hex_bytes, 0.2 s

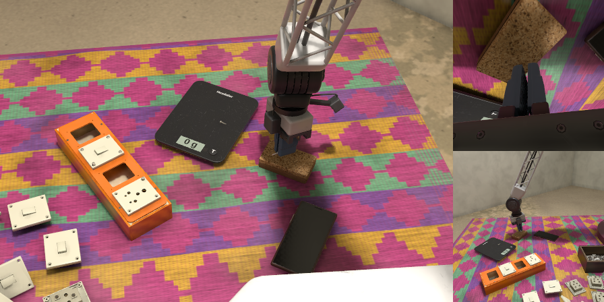R 151 944 846, 0 99 -15, 43 -14 -89, 4. Camera 1018, 2 75 66, 100 -3 0

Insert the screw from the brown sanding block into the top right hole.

6D58667AD6E375FB3FFEE
